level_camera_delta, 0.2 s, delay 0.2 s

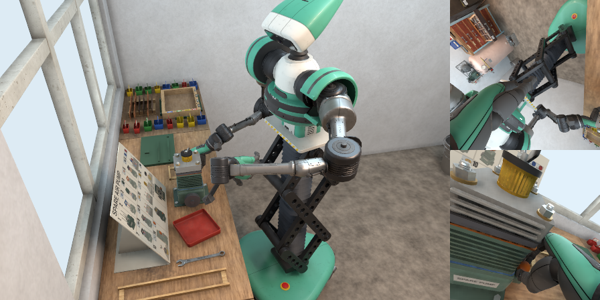R -173 987 1297, -19 96 -19, -98 -18 7, 12, tips 16 33 123, 23 59 125, 5 63 125, -10 43 56, -22 42 51. L 5 721 997, -21 22 95, -86 -51 -7, 10, tips 69 -88 87, 29 -109 120, 5 -116 127, -18 -110 121, -41 -93 104. Base. Camera 1057, -2 56 83, 100 4 0

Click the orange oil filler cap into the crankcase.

R500510500500500500488t504542476i497476488m499475486r500499500l500500500 L499500500500500500499t499501500i500500500m500500500r500500500l500500500 B500500500
